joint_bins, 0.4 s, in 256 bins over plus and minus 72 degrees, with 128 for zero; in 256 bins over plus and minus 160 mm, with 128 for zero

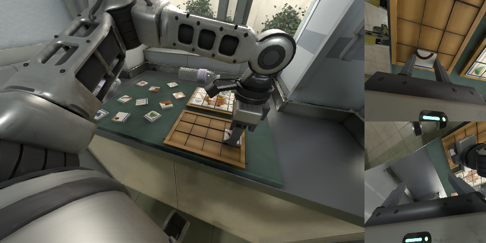R joints 145 22 -113 80 -41 101 -127, 399 -99 261, 0 0 -100, 0 100 0, 110. L joints 115 25 -104 107 111 -81 1, 385 59 40, 0 1 -100, 97 24 0, 46. Torso joints 220. Base. Head 34 42. Camera 109 47 300, 61 42 -67, 56 -83 0

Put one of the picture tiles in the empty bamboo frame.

128 128 128 128 128 128 128 255 127 128 127 128 127 129 128 142 128 128 128 128 128 128
